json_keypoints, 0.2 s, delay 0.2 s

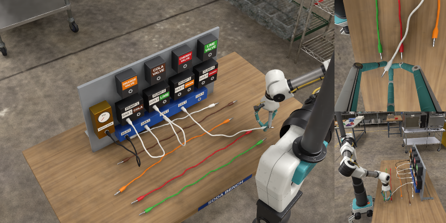R 319 -480 54, 0 0 -100, 70 -71 0, 7, tips 0 -16 198, 3 5 197, -5 5 196. Base. Camera -214 737 1492, 47 -50 -73, -73 -68 -1
{"arm": {"points": [318.5, -480.2, 173.6, 309.1, -471.0, 53.6, 327.9, -490.0, 53.6], "thumb": [0.0, -16.4, 198.2], "index": [2.7, 5.4, 197.3], "middle": [-4.5, 5.3, 196.0]}, "base": [0.0, 0.0, 0.000]}

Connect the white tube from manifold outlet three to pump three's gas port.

{"arm": {"points": [387.4, -412.9, 211.2, 368.0, -411.7, 91.2, 404.5, -425.2, 91.5], "thumb": [0.0, 7.1, 189.8], "index": [-20.6, -12.0, 183.5], "middle": [14.6, -9.1, 185.9]}, "base": [0.2, -0.2, 0.000]}
